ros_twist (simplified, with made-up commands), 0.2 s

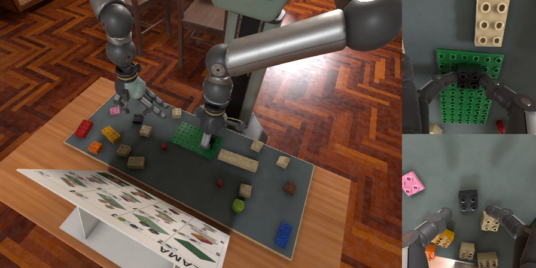R 515 -190 65, 1 0 -100, -39 92 0, 46, tips 0 -33 145, 23 100 131, 0 31 146, -23 100 131. L 490 81 40, 1 -1 -100, 100 4 1, 25, tips 0 22 144, 23 -85 143, 0 -21 145, -23 -85 143. Base. Camera 922 233 688, -55 -23 -80, -45 89 5

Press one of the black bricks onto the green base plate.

right_twist: {linear: {x: 0.000, y: 0.000, z: 0.000}, angular: {x: 0.00, y: 0.00, z: 0.00}}
right_gripper: {position: 0.046}
right_thumb: {thumb_x: 0.000, thumb_y: 0.000, thumb_z: 0.000}
right_index: {index_x: 0.000, index_y: 0.000, index_z: 0.000}
right_middle: {middle_x: 0.000, middle_y: 0.000, middle_z: 0.000}
right_ring: {ring_x: 0.000, ring_y: 0.000, ring_z: 0.000}
left_twist: {linear: {x: 0.000, y: 0.001, z: -0.025}, angular: {x: 0.00, y: 0.00, z: 0.00}}
left_gripper: {position: 0.010}
left_thumb: {thumb_x: 0.000, thumb_y: 0.000, thumb_z: 0.000}
left_index: {index_x: 0.000, index_y: 0.000, index_z: 0.000}
left_middle: {middle_x: 0.000, middle_y: 0.000, middle_z: 0.000}
left_ring: {ring_x: 0.000, ring_y: 0.000, ring_z: 0.000}
cmd_vel: {linear: {x: 0.000, y: 0.000}, angular: {z: 0.00}}
